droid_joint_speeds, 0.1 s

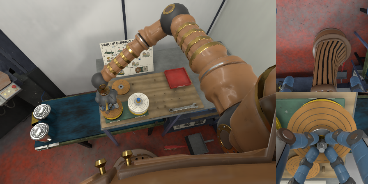R joints 11 86 -126 105 -105 57 -120, 508 49 162, -1 0 -100, 78 63 -1, 22, tips 0 -22 178, 21 0 178, 0 20 178, -21 0 177. L joints 43 72 94 128 107 98 -136, -32 668 359, 0 0 -100, 82 58 0, 195, tips 0 110 179, 110 0 179, 0 -110 179, -110 0 179. Torso joints 641. Base. Head -17 60. Camera 100 -15 988, 47 -15 -87, -29 -96 0

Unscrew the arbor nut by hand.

[0.09, -0.16, 0.15, 0.00, -0.13, 0.21, 1.85, 0.89, 0.000, 0.000, 0.000, 0.015, -0.001, 0.001, 0.000, 0.009, -0.002, 0.000, 0.000, 0.000, 0.00, 0.00, 0.00, -0.01, 0.00, 0.00, 0.00, 0.00, 0.000, 0.000, 0.000, 0.000, 0.000, 0.000, 0.000, 0.000, 0.000, 0.000, 0.000, 0.000, 0.000, 0.000, 0.000, 0.00, 0.00, 0.00]
